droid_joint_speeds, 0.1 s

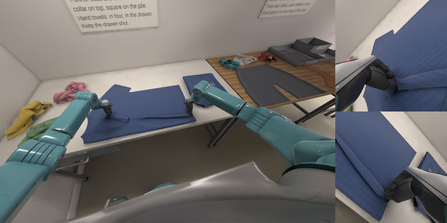R joints 45 37 -51 79 43 -71 31, 514 -275 849, -33 -1 -94, 94 0 -33, 0, tips 14 38 125, 22 49 125, 3 49 125. L joints 54 15 -39 46 30 -59 17, 628 229 853, -17 0 -99, -99 0 17, 0, tips 15 -40 125, 22 -52 126, 3 -49 124. Torso joints 382. Base. Head -15 52. Camera 117 -20 1431, 59 -16 -79, -26 -97 0

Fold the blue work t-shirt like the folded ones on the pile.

[0.01, -0.04, -0.01, -0.06, -0.01, 0.02, -0.01, 1.00, 0.000, 0.000, 0.000, 0.000, 0.000, 0.000, 0.000, 0.000, 0.000, 0.02, -0.05, 0.00, -0.15, 0.01, 0.09, -0.05, 1.00, 0.000, 0.000, 0.000, 0.000, 0.000, 0.000, 0.000, 0.000, 0.000, 0.000, 0.000, 0.000, 0.00, 0.00, 0.00]
